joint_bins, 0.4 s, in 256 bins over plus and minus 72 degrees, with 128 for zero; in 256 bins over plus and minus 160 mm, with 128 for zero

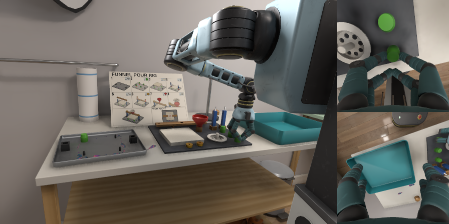R joints 109 54 -93 108 -75 98 145, 441 -209 289, 0 0 -100, 0 100 0, 112, tips 19 -66 131, 19 66 131, -19 66 131, -19 -66 131. L joints 82 26 -108 111 -105 73 -2, 363 45 39, 0 0 -100, 0 -100 0, 18, tips 18 18 129, 19 -17 130, -19 -5 126, -19 5 126. Torso joints 715. Base. Camera -390 389 338, 96 -4 -26, -3 -100 6

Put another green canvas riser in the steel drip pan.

128 128 128 128 128 128 128 255 128 128 128 128 128 128 128 128 128 128 128 128 140 150 130 146 136 132 121 8 128 129 128 128 127 129 128 127 129 128 129 129 128 128 128 128
